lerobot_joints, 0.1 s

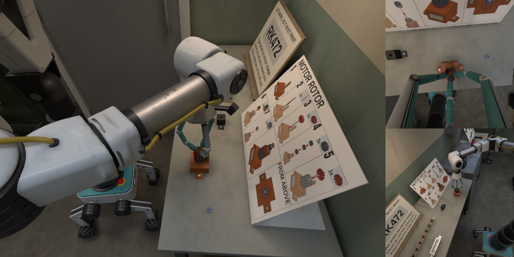R joints 71 57 -78 97 -101 87 -7, 503 -265 92, 0 0 -100, -70 -72 0, 17, tips 0 -12 199, 15 9 199, -12 8 199. Torso joints 445. Base. Camera 463 -639 610, 4 66 -75, 100 -9 -3
{"j1.pos": 70.6, "j2.pos": 57.2, "j3.pos": -77.7, "j4.pos": 96.9, "j5.pos": -101.5, "j6.pos": 86.9, "j7.pos": -6.8, "grip.pos": 10, "thumb_x.pos": 0.0, "thumb_y.pos": -12.5, "thumb_z.pos": 198.8, "index_x.pos": 15.5, "index_y.pos": 8.7, "index_z.pos": 199.1, "middle_x.pos": -12.1, "middle_y.pos": 8.0, "middle_z.pos": 198.8, "t1.pos": 444.6, "forward.pos": 0.0, "left.pos": 0.0, "turn_left.pos": 0.0}

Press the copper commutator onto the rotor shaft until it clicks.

{"j1.pos": 72.5, "j2.pos": 58.8, "j3.pos": -76.6, "j4.pos": 97.2, "j5.pos": -99.7, "j6.pos": 89.2, "j7.pos": -9.3, "grip.pos": 11, "thumb_x.pos": 0.0, "thumb_y.pos": -13.8, "thumb_z.pos": 198.7, "index_x.pos": 16.5, "index_y.pos": 9.7, "index_z.pos": 198.1, "middle_x.pos": -14.1, "middle_y.pos": 9.0, "middle_z.pos": 197.8, "t1.pos": 444.7, "forward.pos": 0.0, "left.pos": 0.1, "turn_left.pos": 0.0}
